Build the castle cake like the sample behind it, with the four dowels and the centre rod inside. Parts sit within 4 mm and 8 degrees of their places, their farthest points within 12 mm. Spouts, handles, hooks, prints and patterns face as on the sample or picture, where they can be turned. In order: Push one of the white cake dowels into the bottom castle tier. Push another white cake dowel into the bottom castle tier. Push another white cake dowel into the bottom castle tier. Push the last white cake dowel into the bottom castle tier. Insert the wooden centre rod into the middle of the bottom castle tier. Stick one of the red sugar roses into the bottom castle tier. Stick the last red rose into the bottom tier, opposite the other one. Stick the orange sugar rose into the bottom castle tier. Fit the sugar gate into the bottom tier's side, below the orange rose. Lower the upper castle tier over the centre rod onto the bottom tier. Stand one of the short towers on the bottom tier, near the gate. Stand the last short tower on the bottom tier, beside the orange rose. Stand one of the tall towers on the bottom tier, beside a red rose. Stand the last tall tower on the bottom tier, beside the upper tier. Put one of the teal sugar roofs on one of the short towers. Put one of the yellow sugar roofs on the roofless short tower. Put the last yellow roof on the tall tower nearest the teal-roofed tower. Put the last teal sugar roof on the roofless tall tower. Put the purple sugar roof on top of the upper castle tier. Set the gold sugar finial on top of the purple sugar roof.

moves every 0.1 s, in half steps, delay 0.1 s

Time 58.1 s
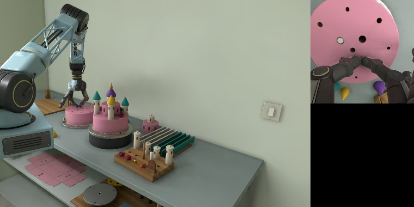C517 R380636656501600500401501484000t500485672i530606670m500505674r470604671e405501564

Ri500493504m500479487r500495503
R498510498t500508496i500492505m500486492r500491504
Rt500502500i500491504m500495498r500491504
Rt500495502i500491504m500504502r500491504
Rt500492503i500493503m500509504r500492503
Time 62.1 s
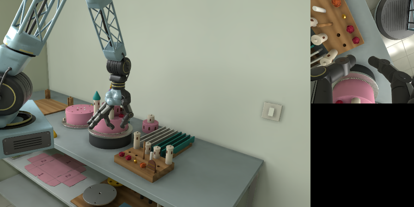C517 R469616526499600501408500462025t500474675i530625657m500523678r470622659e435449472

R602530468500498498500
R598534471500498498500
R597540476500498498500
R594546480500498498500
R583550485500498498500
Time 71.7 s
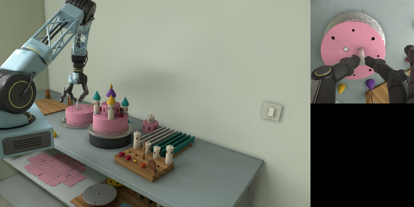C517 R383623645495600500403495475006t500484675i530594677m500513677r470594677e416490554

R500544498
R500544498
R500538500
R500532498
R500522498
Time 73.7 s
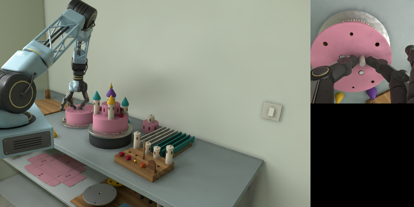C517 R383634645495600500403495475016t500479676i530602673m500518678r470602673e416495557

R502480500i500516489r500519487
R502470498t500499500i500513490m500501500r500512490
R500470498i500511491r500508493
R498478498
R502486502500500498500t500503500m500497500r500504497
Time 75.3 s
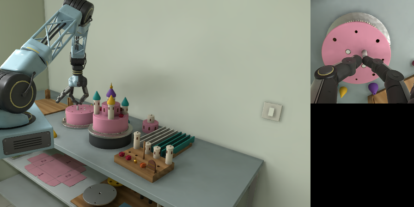C517 R384627645500600500403500475000t500488676i530625657m500509678r470625657e413490555

R502518500t500514493i500493506m500477488r500493506
R500524500t500516492m500474487r500493506
R500528500t500510496i500492506m500484493r500492506
R500534500t500503499i500492506m500494498r500492506
R502534500t500500499i500492506m500499500r500492506
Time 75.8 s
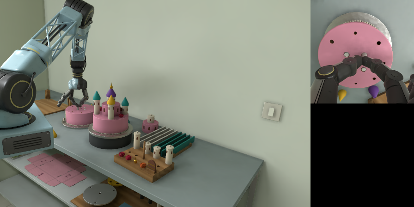C517 R384632645500600500403500475000t500489675i530615664m500507677r470615665e413493557

R502530500t500500499i500492505r500492505
R502522500r500495503
Rt500501499m500499500r500498501
Rt500502499i500496502m500497499r500496502
Rt500501500i500499501m500499500r500498501
Ri500501500r500500499
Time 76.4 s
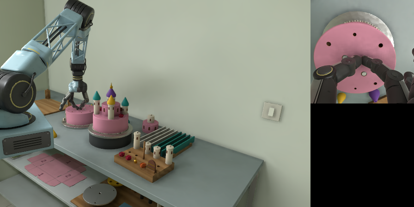C517 R384635645500600500403500475000t500488674i530606670m500507677r470606671e413495558

R502504500t500499500i500504498m500501500r500504498
R502492500t500495501i500509494m500506501r500510494
R501474494t500493501i500514489m500509502r500513491
R501456484t500490501i500515489m500512501r500514489
R501456457t500491501m500511501
R503466426t500494500
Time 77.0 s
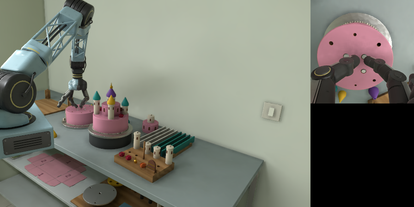C517 R384631644500600500403500475010t500482675i530619661m500515678r470619662e413491556

R506476401m500503500
R510484390
R513490387e497436439
R517494388e497442439
R522496389t500501500e504448440
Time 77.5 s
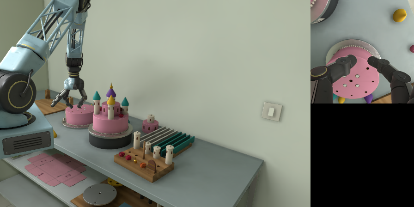C517 R386625618500600501403500475022t500476676i530625657m500522678r470624657e414473540

R530496389m500499500e508454439
R535496393e510456439
R537496394e510460439
R542496397e510462439
R548494400e511466436
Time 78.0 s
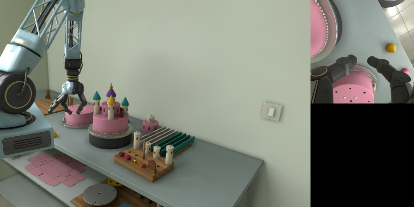C517 R394623589500600501403500475021t500477675i530625657m500521678r470624657e415460523

R555494403e515470436
R562496405e517474437
R567496408e520476439
R572496413e522480438
R577496420
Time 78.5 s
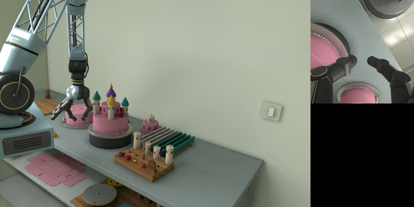C517 R409622563500600501403500475021t500477675i530625657m500521678r470624657e418452506

R584496425
R590496430
R593496436500502498500
R594498441
R597500447
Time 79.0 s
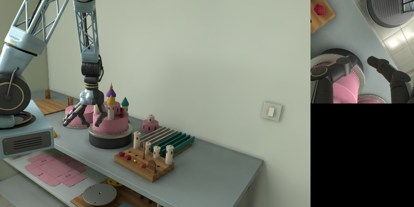C517 R433621543500600501403500475021t500477675i530625657m500521678r470624657e426449489

R603500454
R606500457
R607498463
R608500469
R609502473
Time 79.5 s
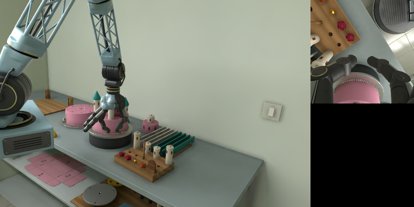C517 R463621530500600501403500475021t500477675i530625657m500521678r470624657e441453474

R610502477
R606504480
R599510485
R578516492
R548518496
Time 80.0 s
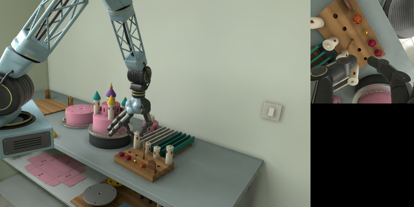C517 R491623525499600501403500475021t500477675i530625657m500521678r470624657e454461467

R520514498
R506506499
hold
hold
hold
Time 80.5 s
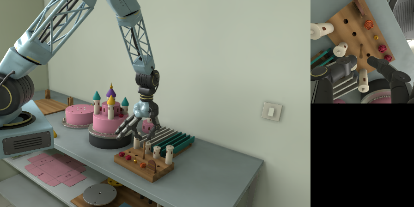C517 R496625524500600501403500475021t500477675i530625657m500521678r470624657e456462467

R499502506498500500500
R498508511
R496516511
R496524509
R499530504
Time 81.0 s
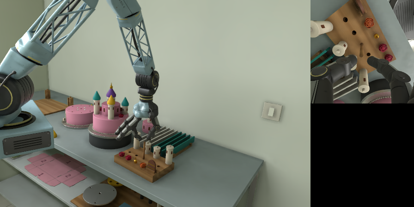C517 R495627526500600500403500475021t500477675i530625657m500521678r470624657e457464469

R500532502t500501500m500498500
R500526500m500498499
R500516500t500505499i500497502m500491497r500497503
R500508500t500502500i500500499m500499500r500501500
Rt500503499i500499500m500496499r500499501
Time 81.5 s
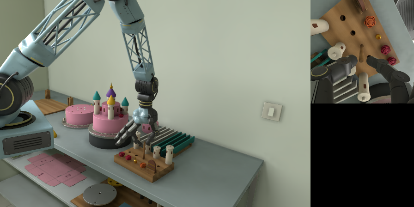C517 R495634527500600500403500475014t500479675i530623659m500516677r470624658e462468473

Rt500507498i500496504m500490497r500497503
Rt500501501i500502499m500500501r500501499
Rt500502501m500499502
Rt500501502m500501503r500503497
Rt500503501m500497501
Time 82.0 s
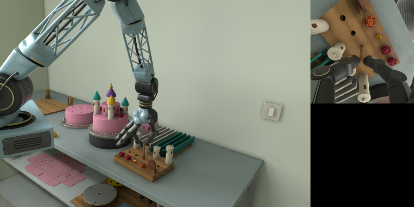C517 R495634527500600500403500475008t500482675i530624658m500513678r470624658e462468473

Rt500504500m500495500
Rt500505500m500494500
Rt500505500
Rt500505500
Rt500504498i500499500m500493497
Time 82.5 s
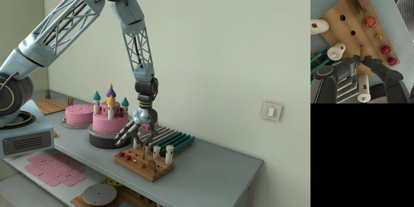C517 R495634527500600500403500475000t500487676i530625657m500508679r470624657e462468473

Rt500512494i500496504m500481490r500494505
Rt500518491i500493506m500472484r500493506
Rt500521489i500492506m500468481r500493506
Ri500492506m500469481r500492506
Ri500492506r500492506
